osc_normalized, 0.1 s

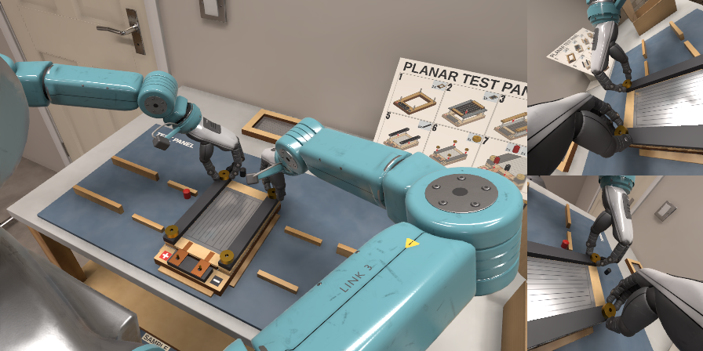R 569 -71 68, 1 0 -100, 74 67 1, 17, tips 6 30 124, 24 63 125, 6 60 124. L 568 56 68, 0 0 -100, -60 80 -1, 17, tips 24 -31 124, 25 -66 125, 5 -61 125. Base. Camera 64 -313 614, 66 35 -67, 47 -88 0

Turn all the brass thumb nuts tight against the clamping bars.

[0.000, 0.000, 0.000, 0.000, 0.000, 0.000, 0.58, -0.002, -0.006, 0.000, 0.001, 0.007, 0.000, -0.002, 0.006, -0.001, 0.000, 0.000, 0.000, -0.001, -0.005, -0.006, 0.59, -0.001, 0.012, 0.001, 0.001, -0.006, 0.000, -0.001, -0.007, 0.003, 0.000, 0.000, 0.000]
